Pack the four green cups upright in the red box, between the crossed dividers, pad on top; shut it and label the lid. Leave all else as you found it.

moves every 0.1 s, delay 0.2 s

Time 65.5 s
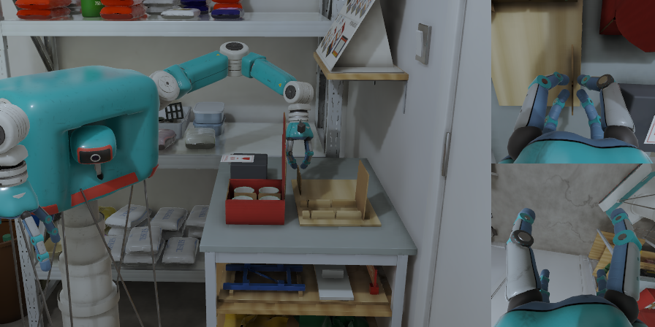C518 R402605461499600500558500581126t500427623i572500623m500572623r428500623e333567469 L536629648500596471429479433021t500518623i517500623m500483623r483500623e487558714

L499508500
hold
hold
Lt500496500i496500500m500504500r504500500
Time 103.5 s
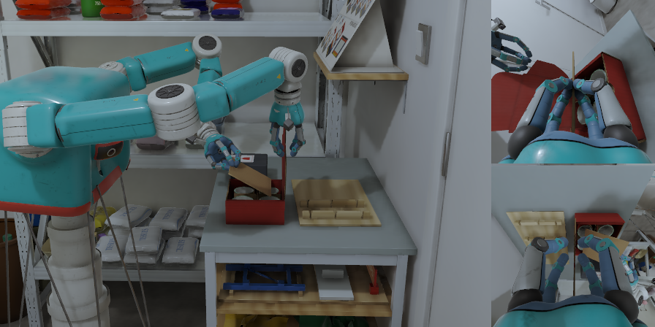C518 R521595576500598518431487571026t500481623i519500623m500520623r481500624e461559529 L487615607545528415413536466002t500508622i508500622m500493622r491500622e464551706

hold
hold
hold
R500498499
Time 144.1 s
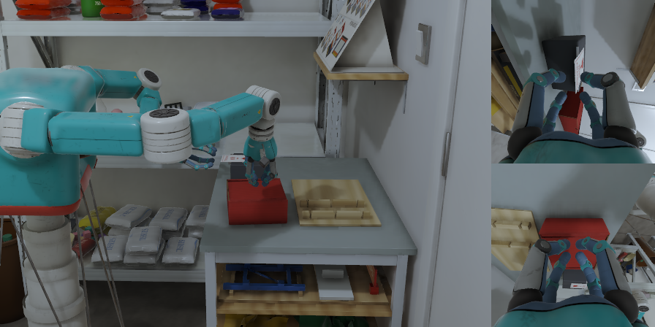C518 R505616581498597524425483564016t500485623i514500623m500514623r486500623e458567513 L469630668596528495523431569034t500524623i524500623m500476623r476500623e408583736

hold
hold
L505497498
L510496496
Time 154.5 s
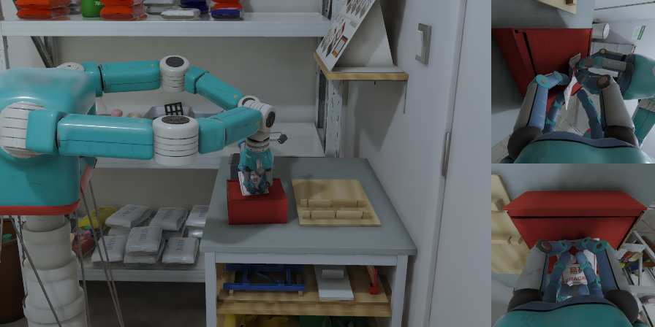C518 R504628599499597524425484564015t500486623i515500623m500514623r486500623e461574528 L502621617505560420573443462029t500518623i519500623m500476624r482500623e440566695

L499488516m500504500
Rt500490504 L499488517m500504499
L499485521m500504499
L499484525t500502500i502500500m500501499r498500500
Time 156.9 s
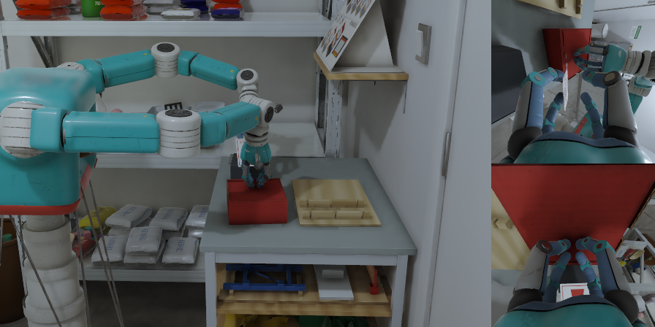C518 R503628610499597524425483564014t500486623i515500623m500514623r486500623e461574539 L501606647505560420573444462041t500527623i526500623m500473624r474500623e431558713

R499498505
R498494509
R498495513
R498498514 Lm500499500
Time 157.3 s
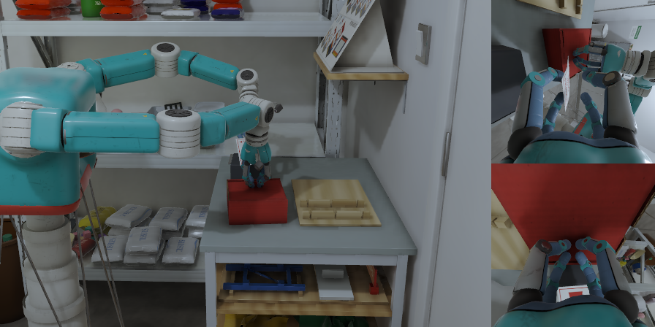C518 R503628612499597524425483564015t500485623i515500623m500514623r486500623e461573541 L501607647505560420573444462039t500527623i526500623m500474623r474500623e431558713

R499503510
R499505505
hold
hold
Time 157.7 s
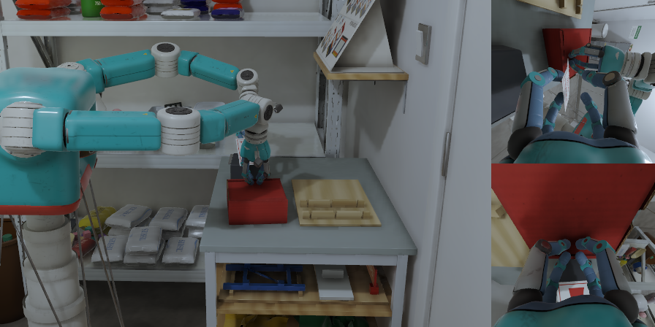C518 R503628617499597524425483564015t500486623i515500623m500514623r486500623e460574546 L501606647505560420573444462040t500527623i526500623m500474623r474500623e431558713

R499503501
hold
hold
R498495500t500498501
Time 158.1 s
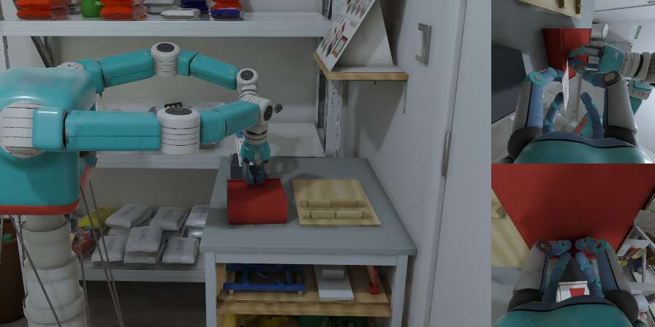C518 R503628617499597523425484565015t500486623i514500623m500514623r486500623e460574546 L501606646505560420573444462040t500527623i526500623m500474623r474500623e431558713

R499489496501500501500
R500487482504500500500 Lm500499501
R500490467507500500500t500501500 L499498497t500499500i499500500m500501500r501500500
R502493457508500500500e500502447 L499499487502500500500t500495498i494500498m500506498r506500498
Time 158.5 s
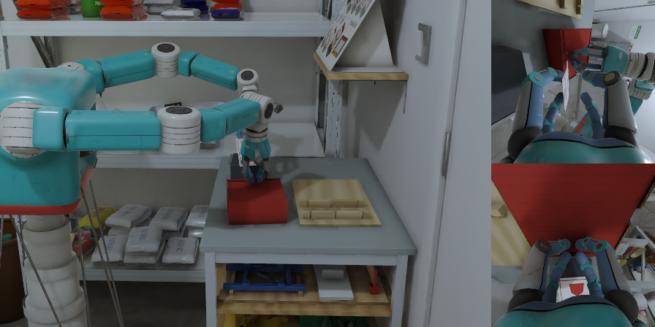C518 R503625614498597526425482564016t500485623i515500623m500514623r486500623e461573541 L501607647505560420573444462040t500527623i526500623m500473623r474500623e431558713

R502493456509500501500 L500500477504500500500t500491497i488500496m500512496r512500496
R501493455509500501500 L501501471504500500500t500485494i480500491m500520491r520500491e509492481
R501493456509499500500t500501499i498500499m500498499r501500499 L501501468504500500500t500487494i482500491m500518491r518500491
R501493461508499500500t500501500i499500500m500499500r501500500 L501501468505500500500t500488494i483500491m500517491r517500491
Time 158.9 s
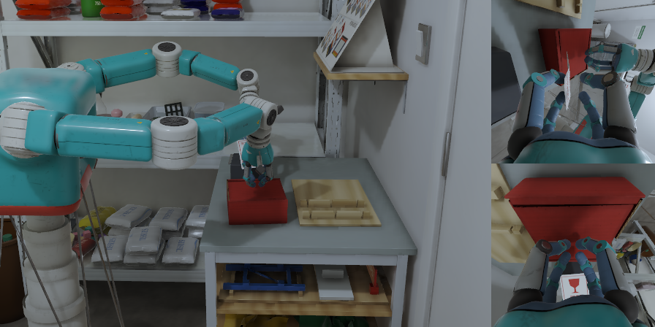C518 R504623598498593536426474562015t500486623i515500623m500514623r486500623e460574524 L501607640505563423573445460028t500521621i520500621m500480621r480500621e432557710

R501495469506500501500 L500502468505500500500t500497499i495500498m500505498r505500498
R500496483 L501500468505500500500t500502501i500500501m500501501r500500501
R499498494501500500500 L501501468505500500500t500503502i501500502m500500501
L501500468504500500500t500501500i498500499m500502499r502500499
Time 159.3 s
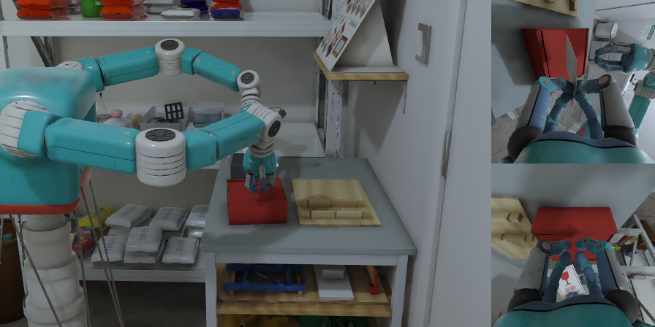C518 R504621583497589546426467558013t500487623i514500623m500513623r486500623e456576506 L502609625504569428573449455005t500511617i507500616m500492616r492500616e437554697

L501501468504499500500m500503498
L500501470504499500500t500496499i495500498m500505498r505500498
L500501475504500500500t500498501i498500500m500503500r503500500
L500499486t500497500i496500499m500505499r505500499
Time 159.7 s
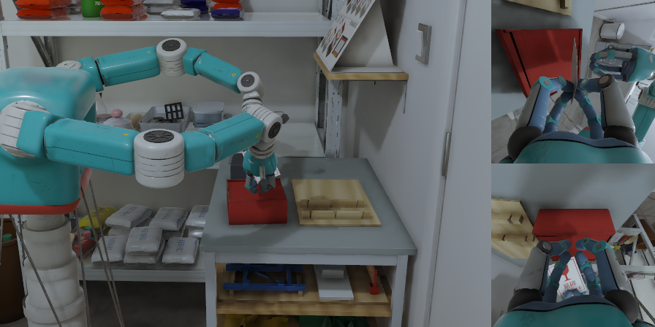C518 R504621583497589546426467558013t500487623i514500623m500513623r486500623e455576506 L503610611504574432574452453006t500511617i507500616m500492616r492500616e441553686

L499499495501500500500t500496498i493500496m500508496r507500496
Lr508500495
Lt500495498i492500496m500509495r509500495
L500498500t500497500i495500499m500505498r506500498
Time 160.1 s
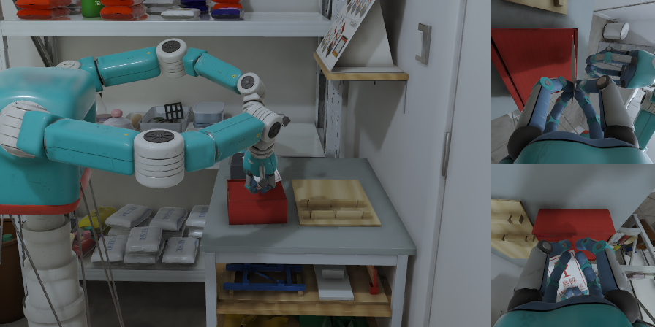C518 R504621583497589546426467558013t500487623i514500623m500513623r486500623e455576506 L503610608504575434574453451004t500509618i507500617m500492617r493500617e441553682

L503496499t500499500i498500499m500502499r502500499
L505495498t500501500i500500499m500499500r499500500
L503496498t500502499i502500499m500498499r498500499
Lm500498500r498500500
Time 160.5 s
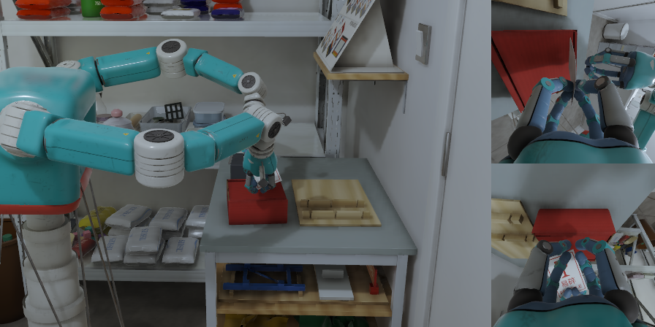C518 R504621583497589546426467558013t500487623i514500623m500513623r486500623e455576506 L504609607504575434574453451004t500509618i507500617m500492618r492500618e442553680

Lt500502500r499500500
L499498500t500501500
hold
hold
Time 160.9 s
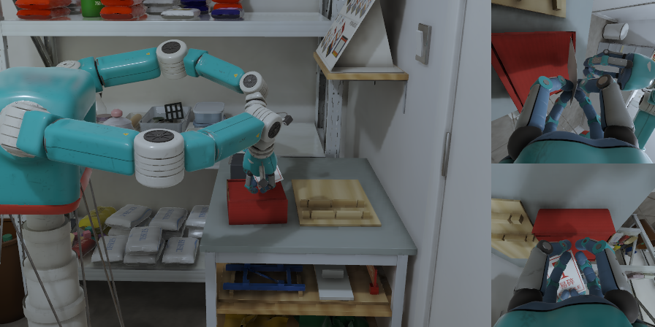C518 R504621583497589546426467558013t500487623i514500623m500513623r486500623e455576506 L505609607504575434574453451008t500511618i509500617m500490618r491500617e442553680

hold
L500498499t500501500i502500500m500497500r498500500
L501499497t500504501i505500501m500494501r495500501
L501499497t500510503i512500504m500486503r488500503
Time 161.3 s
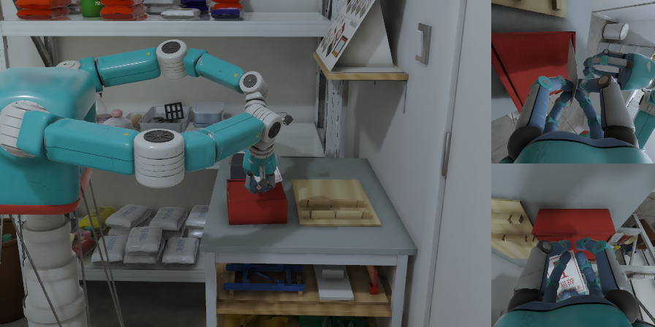C518 R504621583497589546426467558013t500487623i514500623m500513623r486500623e455576506 L505609607504575434574453451009t500512618i509500617m500490618r491500617e442553680

Lt500512504i514500505m500482505r486500505
Lt500510504i513500505m500481505r488500504
Lt500507503m500484504r491500503
Li505500502m500489503
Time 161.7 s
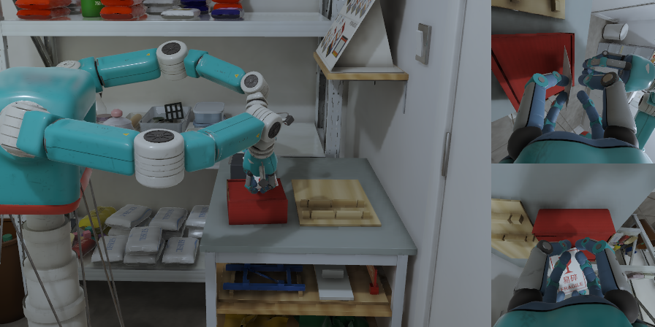C518 R504621583497589546426467558013t500487623i514500623m500513623r486500623e455576506 L505609606504575434574453451036t500523622i522500621m500474622r478500621e442554678

Li503500501m500494501
Lt500501500m500498500
Lt500501500m500501500
Lm500504500
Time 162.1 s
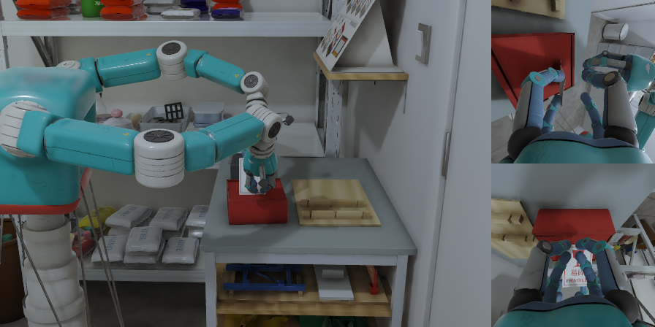C518 R504621583497589546426467558013t500487623i514500623m500513623r486500623e455576506 L505609606504575434574453451049t500526623i526500623m500464624r474500623e442554678

Lm500505500
Lm500506499
Lm500506499
Lm500505499
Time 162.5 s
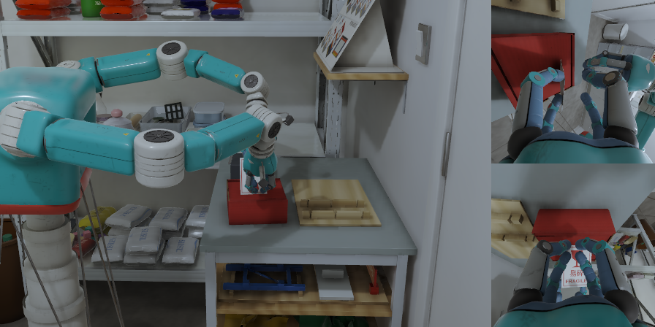C518 R504621583497589546426467558013t500487623i514500623m500513623r486500623e455576506 L505609606504575434574453451046t500527623i527500623m500468624r474500623e442554679

Lm500504499
Lm500503499
hold
Lm500502500
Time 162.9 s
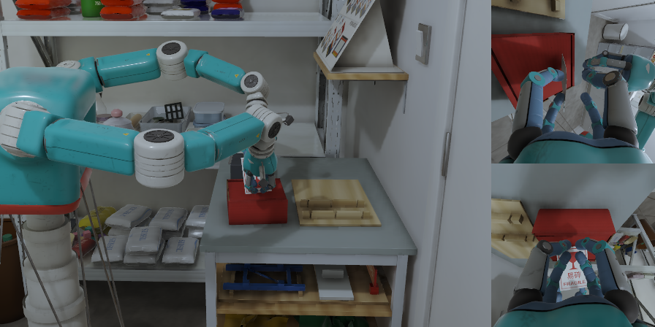C518 R504621583497589546426467558013t500487623i514500623m500513623r486500623e455576506 L505609606504575434574453451041t500527623i527500623m500473623r474500623e442554679

hold
hold
hold
L500501499497500505500m500499500
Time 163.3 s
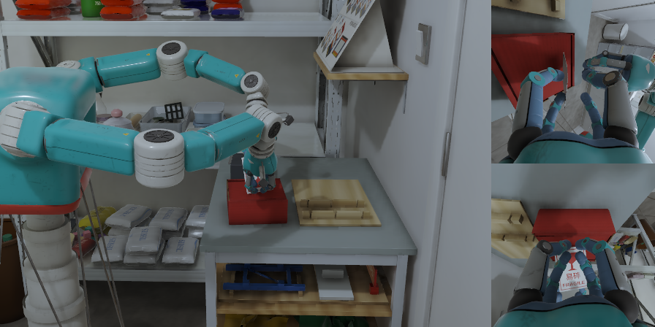C518 R504621583497589546426467558013t500487623i514500623m500513623r486500623e455576506 L505609606504575434574453451039t500527623i527500623m500475623r474500623e442554679

L501503499495499510500
L501506499494498511500
R499499501 L501506500495499509500m500499500
R499499505501500500500 L500508503498500505500m500499500
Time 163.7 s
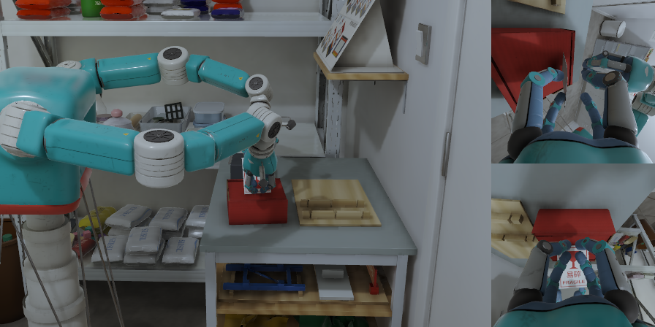C518 R505621583497589546426467558013t500487623i514500623m500513623r486500623e455576506 L506610606497571430579459455040t500527623i527500623m500474623r474500623e443560676

R499501510 L499509506501500502500
R498502513502500500500 L499510509m500499500
R498502514 L499511509502500500500
R499501512502500500500 L499511508503500500500
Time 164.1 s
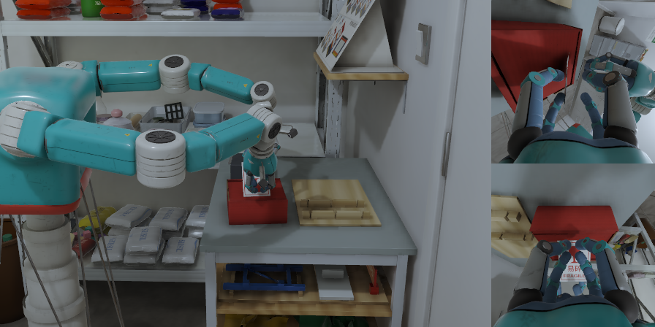C518 R504622586497588548426466558013t500487623i514500623m500513623r486500623e456578508 L506615608494570429582463456041t500527623i527500623m500473623r474500623e443564674

R499501511 L498511506503500500500
R499500507501500500500 L498511505503500500500
R499499502 L499511504
L499510503502500500500
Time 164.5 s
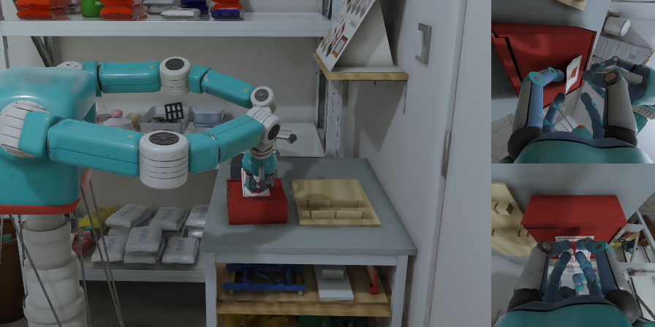C518 R504623591497587549426465557013t500487623i514500623m500513623r486500623e457579511 L506620611493573432582464454041t500527623i527500623m500473623r474500623e443565675

L499508502502500500500
L499504501
hold
Lm500500501
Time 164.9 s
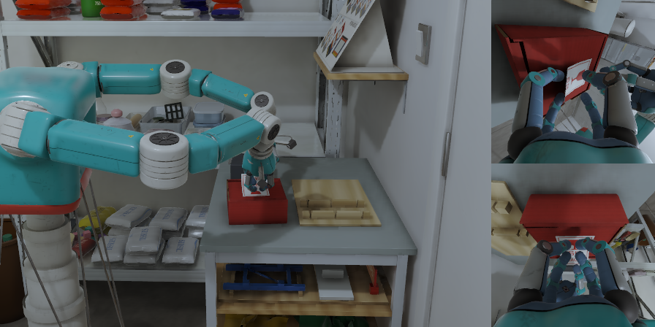C518 R504623591497587550426465557013t500487623i514500623m500513623r486500623e457579511 L506624612493574434582466453041t500527623i527500623m500473623r474500623e443568675

hold
R498499501
R494501505
R489504509
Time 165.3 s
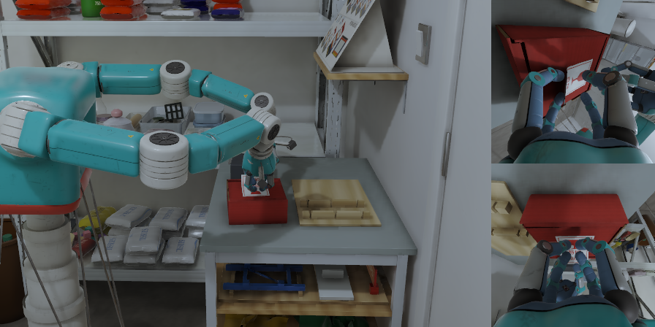C518 R504623591497587550426465557013t500487623i514500623m500513623r486500623e457579511 L506624612493574434582466453041t500527623i527500623m500473624r474500623e443568675

R487506511
R487506511 Lm500500499
R490506509
R493506506
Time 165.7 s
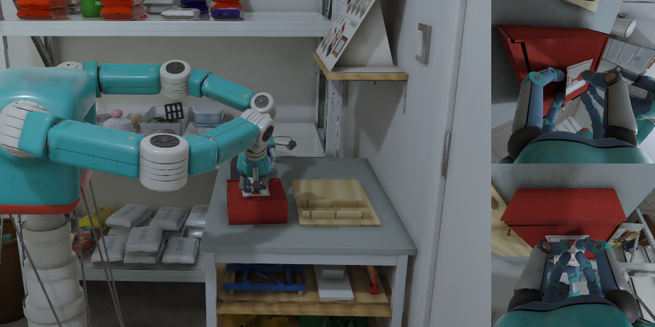C518 R499626595497587549426465557013t500487623i514500623m500513623r486500623e457581511 L506624612493574434582466453041t500527623i527500623m500473624r474500623e443568675

R496506504e500501500
R499505502
R499503501t500498500
R500502501t500497501 Lm500499500
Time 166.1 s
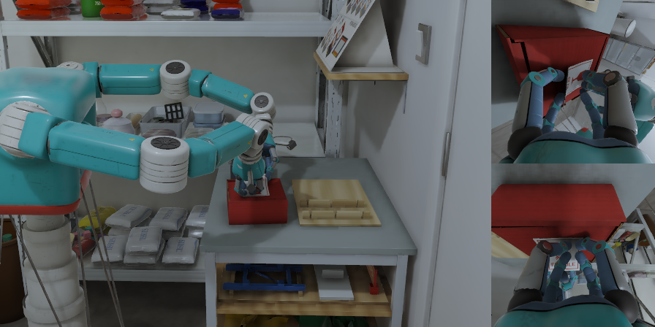C518 R498628597497587550426465557012t500488623i513500623m500513623r486500623e457581512 L505624612493574434582466453041t500527623i527500623m500473623r474500623e443568675

R502497501
R506493501t500496502i502500501
R515493501
R521495501t500499500 L499498500
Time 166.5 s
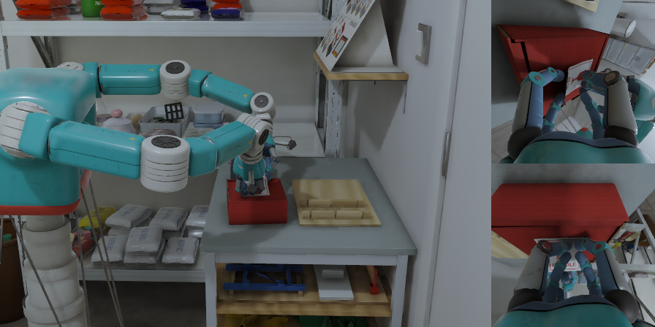C518 R499627597497587549426465557014t500486623i513500623m500513623r486500623e457581513 L506624612493574434582466453042t500527623i527500623m500472623r474500623e443568675

R520498501t500501500
R515501501
R508504500 Lm500501500
R502505500
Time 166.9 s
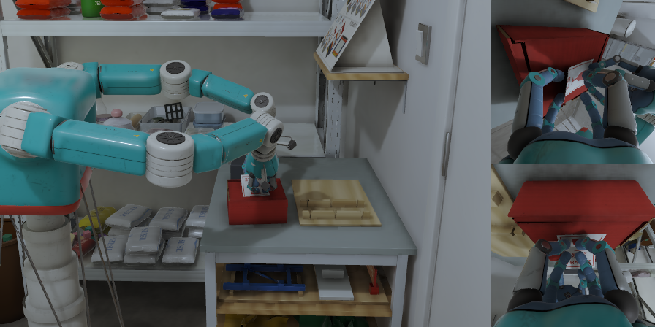C518 R507627598497587549426465557014t500486623i514500623m500513623r486500623e459581518 L506624612493574434582466453042t500527623i527500623m500472623r474500623e443568675

R500505500 Lm500501501
R499503500t500498501
R498499500t500497501
R495495501t500496502
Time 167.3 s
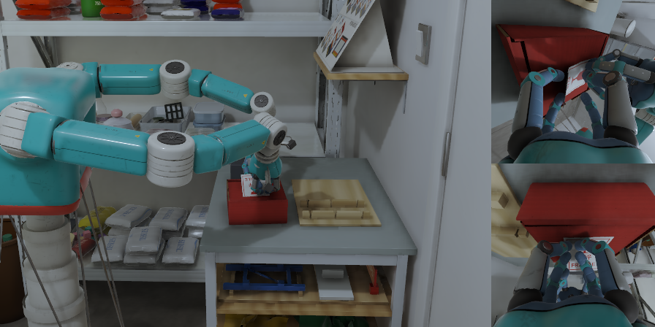C518 R508628598497587550426465557011t500489622i512500622m500513623r486500623e459581520 L505624612493574434582466453041t500527623i527500623m500473623r474500623e443568675

R489494503
R485496505t500498501 Lm500501499
R487500504t500500499
R492503502t500501499
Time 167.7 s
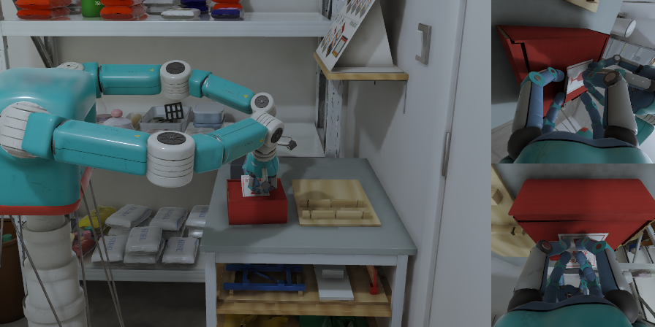C518 R504627599497587550426465557015t500485624i514500623m500513623r486500623e459581518 L506624612493574434582466453041t500527623i527500623m500473624r474500623e443568675

R497504501
R499505501
hold
R498504500
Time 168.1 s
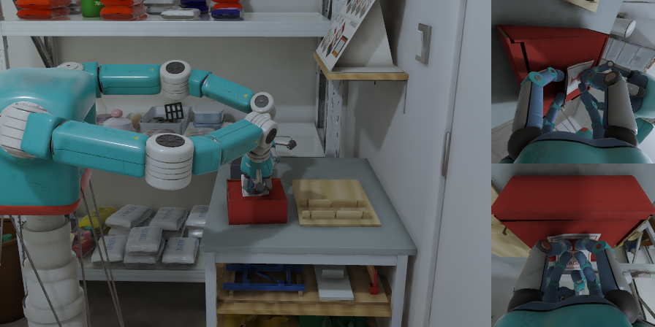C518 R503628600497587550426465557012t500488622i513500623m500513623r486500623e458582517 L505624612493574434582466453041t500527623i527500623m500473623r474500623e443568675

Rt500497502
hold
R499503500t500496503 L499498503
Rt500495503i503500501 L499498505
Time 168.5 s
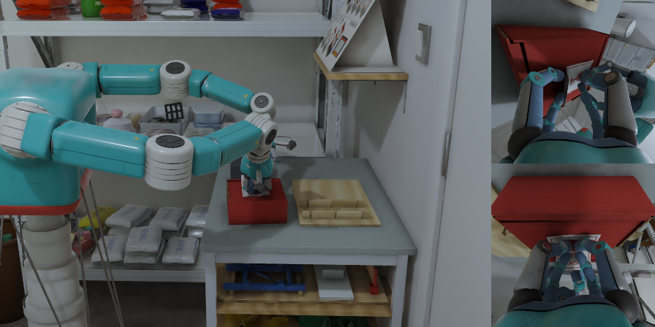C518 R503628600497587550426465557011t500489622i512500622m500513623r486500623e458582517 L505625612493574434582466453041t500527623i527500623m500473623r474500623e443568675

L499497506m500500499
Rt500493503i504500502 L499497507
L499497507e499495504
Rt500492504 L499497507
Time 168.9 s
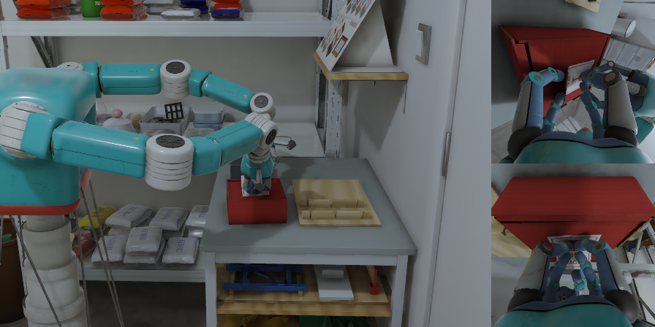C518 R503628600497587550426465557010t500490622i512500622m500513623r486500623e458582517 L505625614493574433582466454042t500527623i527500623m500472624r474500623e443568677

Rt500491504i505500502 L500496506
Rt500490504 Lm500501498
Ri505500502 L499497501m500501500
Rt500490504i505500502 Lm500500501
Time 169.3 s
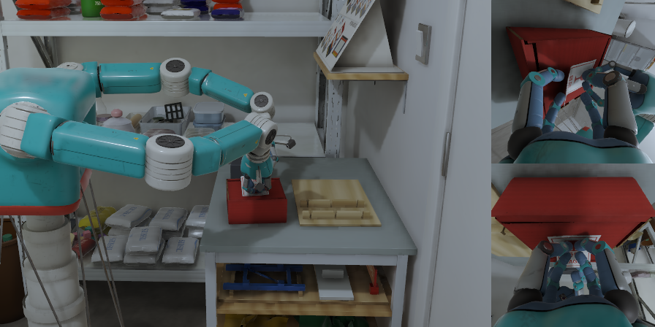C518 R503628600497587550426465557011t500489622i513500623m500513623r486500623e458582517 L505624616494574434582466454041t500527623i527500623m500473623r474500623e443567678

Rt500489504
L499499503
Rt500488504i506500502 L499499506
Ri506500503 L499499507
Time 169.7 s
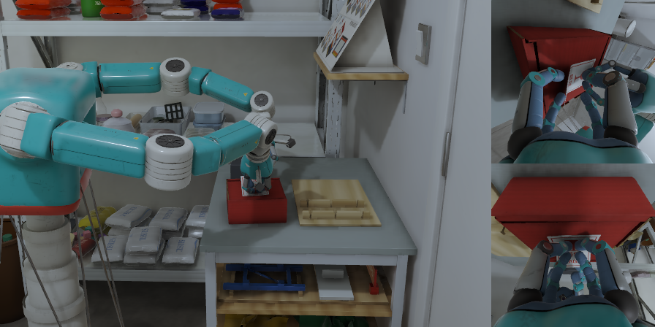C518 R503628600497587550426465557011t500489622i513500623m500513623r486500623e458582517 L505624616493574434582466453041t500527623i527500623m500473623r474500623e443566678

Rt500487505 L499498507
L500498507
L500499507
L499499507
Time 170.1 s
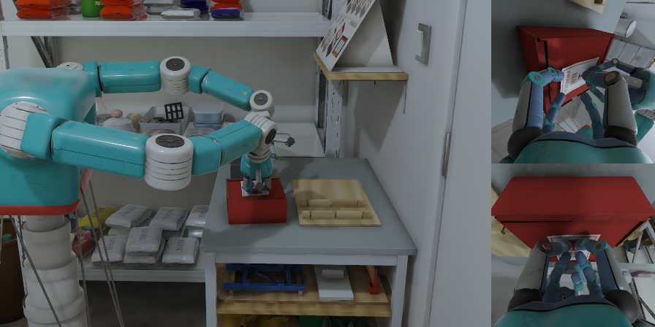C518 R503628600497587550426465557012t500487622i513500623m500513623r486500623e458582517 L505624620493574434582466453041t500527623i527500623m500473624r474500623e443566681

Rt500487504 L499498507
Rt500487505i506500502 L500498505
hold
hold
